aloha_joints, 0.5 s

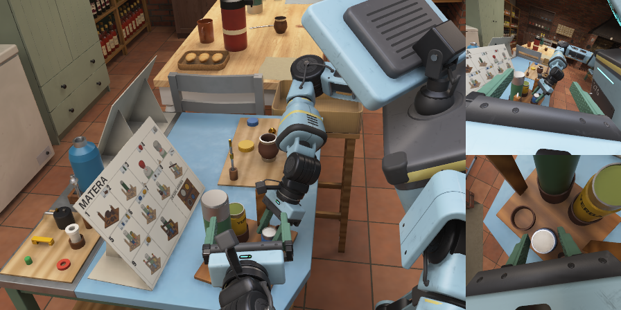R joints 117 22 -114 120 -131 56 72, 436 6 72, 38 34 -86, 68 -74 0, 54. L joints 42 52 18 117 -49 74 -36, 407 281 384, 21 -98 -7, -98 -21 5, 110. Torso joints 429. Base. Camera 254 812 909, 25 -78 -57, -96 -25 -8
[0.737, 0.899, 0.308, 2.044, -0.859, 1.299, -0.624, 1.00, 2.038, 0.385, -1.985, 2.100, -2.287, 0.970, 1.253, 0.49, 0.429, 0.000, 0.000, 0.000]

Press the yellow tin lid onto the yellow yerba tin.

[0.735, 0.897, 0.306, 2.044, -0.861, 1.299, -0.626, 1.00, 2.233, 0.499, -1.933, 2.097, -1.975, 0.911, 1.001, 0.49, 0.430, 0.000, 0.000, 0.000]
